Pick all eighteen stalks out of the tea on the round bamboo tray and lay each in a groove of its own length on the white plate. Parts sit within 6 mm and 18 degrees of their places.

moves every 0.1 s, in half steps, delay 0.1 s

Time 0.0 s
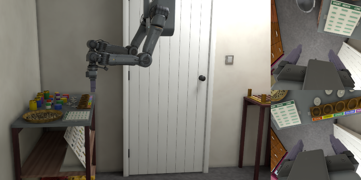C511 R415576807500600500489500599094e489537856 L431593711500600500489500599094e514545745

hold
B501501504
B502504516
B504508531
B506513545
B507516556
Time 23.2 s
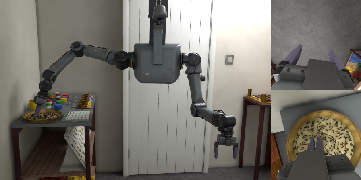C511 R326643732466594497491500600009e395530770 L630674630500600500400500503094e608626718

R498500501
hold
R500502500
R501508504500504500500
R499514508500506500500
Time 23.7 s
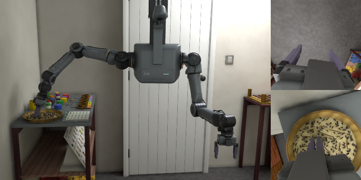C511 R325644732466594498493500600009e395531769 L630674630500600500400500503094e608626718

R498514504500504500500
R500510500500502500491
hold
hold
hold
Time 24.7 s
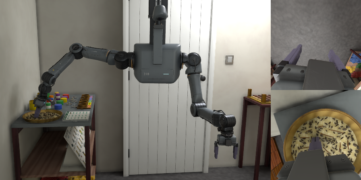C511 R325646733466594499496500600002e394532768 L630674630500600500400500503094e608626718

R517466500500474500500
R530468498500462500500
R547476500500454500500
R560486501500450500500
R566494502499448498500
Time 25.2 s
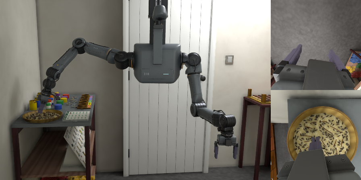C511 R334639733468594488464499593002e398523775 L630674630500600500400500503094e608626718

R567498503499448498500
R566500502499450498500
R567500503500450500500
R567500503500448500500
R567500503499448498500
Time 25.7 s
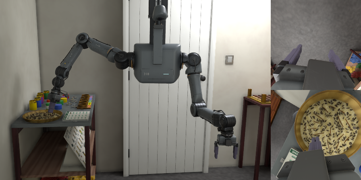C511 R352638734477594475424499565002e404514782 L630674630500600500400500503094e608626718

R567500503499450498500
R568500505500450500500
R569502506500450500500
R568504505500450500500
R561508505500448500500
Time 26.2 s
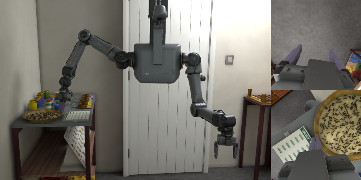C511 R371638735492594467402500522002e408508783 L630674630500600500400500503094e608626718

R551514505500450500500
R538524504499460498500
R524530502499472498500
R513520501500486500500
hold
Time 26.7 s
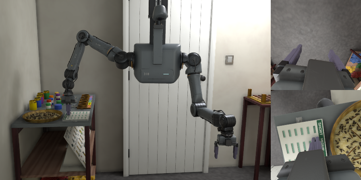C511 R382644736506594466401500485002e406509780 L630674630500600500400500503094e608626718

hold
hold
R498502504500494500500
R496504505500488500500
R498506504500490500500
R500506500500494500510
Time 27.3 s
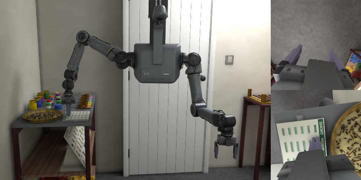C511 R382644737506594466402500481002e405509779 L630674630500600500400500503094e608626718

R500502500500498500508
R500500500
hold
hold
hold
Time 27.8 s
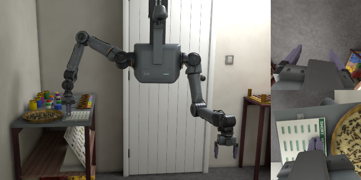C511 R382645737508594466403500478009e405510779 L630674631500600500400500503094e608626718

R497498500500502500500
R487488499500514500500
R473476500500526500500
R451472501500538500500
R431476504500548500500
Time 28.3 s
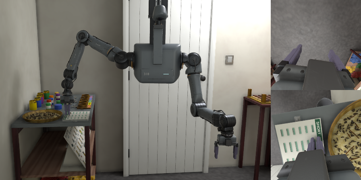C511 R379642737504594466401500488009e406509780 L630674630500600500400500503094e608626718

R411482503500552500500
R399490504502554499500
R394496504500554500500
R395500505501554502500
R408508506501554502500
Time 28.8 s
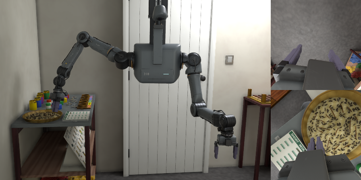C511 R354638738488594468407501536009e405512782 L630674630500600500400500503094e608626718

R422516505500554500500
R444526504500544500500
R464530504501530502500
R482520503501516502500
hold
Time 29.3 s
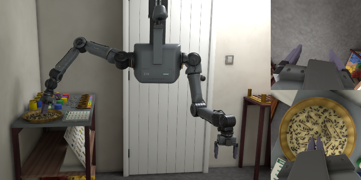C511 R335643739476594476431500572009e400522779 L630674630500600500400500503094e608626718

hold
R500500500
R500502500
R498508501
R500514503
R500514503500502500500
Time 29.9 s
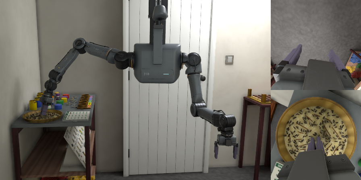C511 R334645739475594477432500574009e399524778 L630674630500600500400500503094e608626718

R498508501500502500491
hold
hold
R500502500
hold
